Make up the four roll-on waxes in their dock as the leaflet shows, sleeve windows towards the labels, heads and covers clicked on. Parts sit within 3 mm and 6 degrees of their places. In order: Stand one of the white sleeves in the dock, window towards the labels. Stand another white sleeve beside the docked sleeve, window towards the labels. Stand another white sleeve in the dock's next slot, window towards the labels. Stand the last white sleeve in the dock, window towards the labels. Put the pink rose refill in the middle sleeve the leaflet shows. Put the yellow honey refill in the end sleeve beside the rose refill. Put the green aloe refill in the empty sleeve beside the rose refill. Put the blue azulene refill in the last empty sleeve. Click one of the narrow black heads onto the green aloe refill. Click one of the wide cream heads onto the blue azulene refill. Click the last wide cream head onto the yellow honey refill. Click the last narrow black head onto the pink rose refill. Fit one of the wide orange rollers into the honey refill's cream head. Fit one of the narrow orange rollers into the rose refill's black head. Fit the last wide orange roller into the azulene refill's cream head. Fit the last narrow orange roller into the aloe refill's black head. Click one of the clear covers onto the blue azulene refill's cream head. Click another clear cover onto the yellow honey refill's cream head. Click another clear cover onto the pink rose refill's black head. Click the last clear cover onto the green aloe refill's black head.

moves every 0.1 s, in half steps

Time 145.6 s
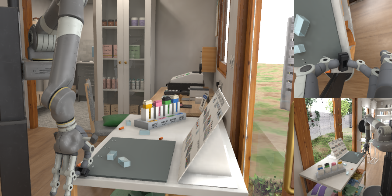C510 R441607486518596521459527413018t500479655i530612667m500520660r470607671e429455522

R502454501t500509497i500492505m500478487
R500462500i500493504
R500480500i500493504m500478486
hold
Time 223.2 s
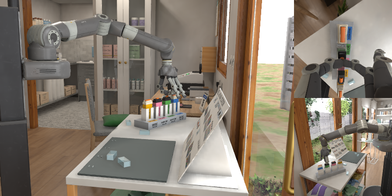C510 R528570676504600496572495431000t500489657i530603674m500506659r470605672e432471673

R498482499t500500498i500513491m500497496r500508495
R500482500t500490502i500519486m500510500r500513491e499498502
Rt500487503i500515489m500515501r500511492
Rt500489503i500509493
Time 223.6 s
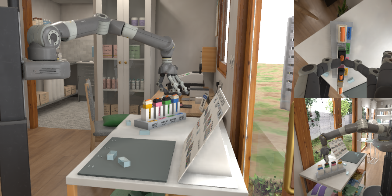C510 R528567676504600496572494431012t500481658i530620661m500516659r470616665e431470673

Rt500493500i500506494r500505496
Rt500497499r500505496
Ri500504496r500505495
Ri500503497r500505495
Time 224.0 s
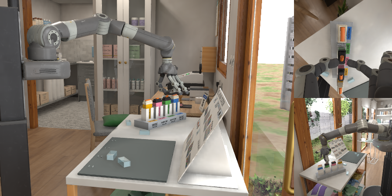C510 R528567676504600496572495431022t500476658i530620661m500521660r470620661e431470673

R498502499504500498500i500503497r500505496
R498504499508502494500r500503497
R498506499512502489500i500503497
R498510499517500483500i500503497r500505496
